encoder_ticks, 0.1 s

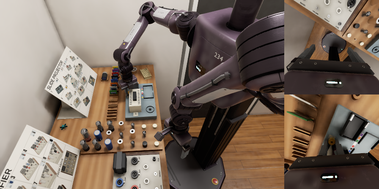R joints 66 81 -99 109 -60 -14 17, 340 -389 61, -1 0 -100, -99 -13 1, 25. L joints 136 8 -143 136 -30 8 24, 305 98 197, 0 0 -100, 8 -100 0, 110. Torso joints 836. Base. Camera 540 369 864, -24 -64 -73, -92 40 -4
2800,2974,924,3292,1363,1893,2245,25,3598,2143,422,3597,1702,2142,2322,110,836,0,0,2048

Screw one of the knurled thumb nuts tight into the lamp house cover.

2800,2972,925,3289,1363,1895,2245,24,3598,2143,422,3596,1702,2143,2321,110,836,0,0,2048
